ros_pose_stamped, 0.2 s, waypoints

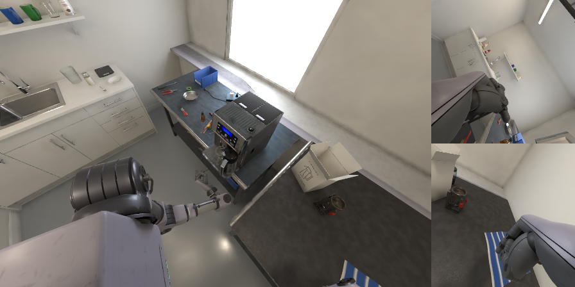R 559 -248 287, 2 -1 -100, 97 -25 3, 0, tips 21 44 81, 20 47 124, 5 43 74, -11 40 66, -27 37 60. L 258 426 194, 41 88 24, 90 -43 2, 0, tips 30 -75 66, 18 -20 106, 5 -44 75, -11 -40 66, -27 -38 59. Base. Head 67 56. Camera 188 65 963, 22 52 -83, 92 -39 0
right_pose: {position: {x: 0.5591, y: -0.2478, z: 0.2865}, orientation: {x: 0.792, y: 0.610, z: 0.005, w: 0.012}}
right_gripper: {position: 0.0000}
right_thumb: {thumb_x: 0.0205, thumb_y: 0.0444, thumb_z: 0.0806}
right_index: {index_x: 0.0204, index_y: 0.0469, index_z: 0.1244}
right_middle: {middle_x: 0.0050, middle_y: 0.0433, middle_z: 0.0744}
right_ring: {ring_x: -0.0113, ring_y: 0.0399, ring_z: 0.0660}
right_little: {little_x: -0.0270, little_y: 0.0374, little_z: 0.0598}
left_pose: {position: {x: 0.2581, y: 0.4260, z: 0.1940}, orientation: {x: -0.517, y: -0.334, z: -0.670, w: 0.416}}
left_gripper: {position: 0.0000}
left_thumb: {thumb_x: 0.0302, thumb_y: -0.0750, thumb_z: 0.0655}
left_index: {index_x: 0.0184, index_y: -0.0202, index_z: 0.1057}
left_middle: {middle_x: 0.0050, middle_y: -0.0437, middle_z: 0.0747}
left_ring: {ring_x: -0.0113, ring_y: -0.0401, ring_z: 0.0662}
left_little: {little_x: -0.0270, little_y: -0.0375, little_z: 0.0595}
base: {forward: 0.0000, left: 0.0000, turn_left: 0.000}
head: {pan: 1.174, tilt: 0.972}

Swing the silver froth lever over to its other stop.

right_pose: {position: {x: 0.5582, y: -0.2466, z: 0.2859}, orientation: {x: 0.792, y: 0.610, z: 0.005, w: 0.012}}
right_thumb: {thumb_x: 0.0205, thumb_y: 0.0446, thumb_z: 0.0806}
right_index: {index_x: 0.0206, index_y: 0.0471, index_z: 0.1252}
right_middle: {middle_x: 0.0050, middle_y: 0.0431, middle_z: 0.0746}
right_ring: {ring_x: -0.0112, ring_y: 0.0399, ring_z: 0.0659}
right_little: {little_x: -0.0271, little_y: 0.0373, little_z: 0.0598}
left_pose: {position: {x: 0.2572, y: 0.4274, z: 0.1943}, orientation: {x: -0.517, y: -0.333, z: -0.670, w: 0.416}}
left_thumb: {thumb_x: 0.0262, thumb_y: -0.0420, thumb_z: 0.0835}
left_index: {index_x: 0.0204, index_y: -0.0502, index_z: 0.1207}
left_middle: {middle_x: 0.0050, middle_y: -0.0437, middle_z: 0.0746}
left_ring: {ring_x: -0.0116, ring_y: -0.0397, ring_z: 0.0668}
left_little: {little_x: -0.0270, little_y: -0.0375, little_z: 0.0594}
base: {forward: -0.0147, left: 0.0300, turn_left: 0.092}
